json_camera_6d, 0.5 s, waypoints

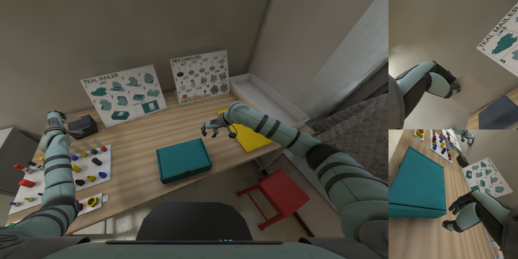R 75 28 646, 0 62 78, -95 -26 20, 26, tips 13 20 104, 18 58 105, 3 58 105. L -654 -65 645, -45 -18 87, 31 88 35, 0, tips 13 -34 103, 17 -42 105, 4 -43 104. Base. Head 0 49. Camera 665, 0 -62 -78
{"right": {"position": [0.075, 0.028, 0.646], "rotation": [-0.324, 0.740, -0.589, -0.946, -0.257, 0.198], "gripper": 0.026, "thumb": [0.013, 0.020, 0.104], "index": [0.018, 0.058, 0.105], "middle": [0.003, 0.058, 0.105]}, "left": {"position": [-0.654, -0.065, 0.645], "rotation": [0.834, -0.431, 0.344, 0.314, 0.884, 0.347], "gripper": 0.000, "thumb": [0.013, -0.034, 0.103], "index": [0.017, -0.042, 0.105], "middle": [0.004, -0.043, 0.104]}, "base": [0.000, 0.000, 0.000], "head": [0.001, 0.860]}

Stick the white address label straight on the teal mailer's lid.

{"right": {"position": [0.075, 0.028, 0.646], "rotation": [-0.325, 0.740, -0.589, -0.946, -0.258, 0.197], "gripper": 0.026, "thumb": [0.013, 0.019, 0.104], "index": [0.018, 0.058, 0.105], "middle": [0.003, 0.058, 0.105]}, "left": {"position": [-0.652, -0.070, 0.636], "rotation": [0.834, -0.432, 0.342, 0.307, 0.880, 0.363], "gripper": 0.000, "thumb": [0.014, -0.047, 0.098], "index": [0.016, -0.031, 0.100], "middle": [0.004, -0.038, 0.101]}, "base": [0.000, 0.000, 0.000], "head": [0.001, 0.860]}
